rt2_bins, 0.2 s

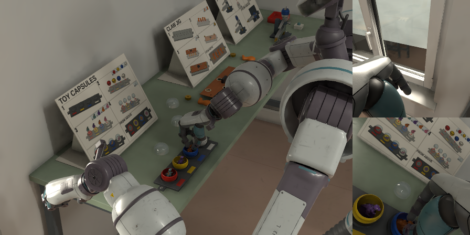R 552 -130 49, 6 -9 -99, 99 -16 7, 0, tips 23 46 152, 25 74 154, 9 56 82. L 716 401 137, 30 -39 -87, -79 -62 0, 40, tips 22 -17 153, 22 -99 155, 8 -54 92. Camera -48 1286 1113, 36 -77 -53, -91 -42 -1

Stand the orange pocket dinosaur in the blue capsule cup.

0 128 128 129 128 128 128 237 128 127 128 128 129 128 128 128 128 128 128 128 128 128 128 170 128 128 128 128 128 128 128 128 128
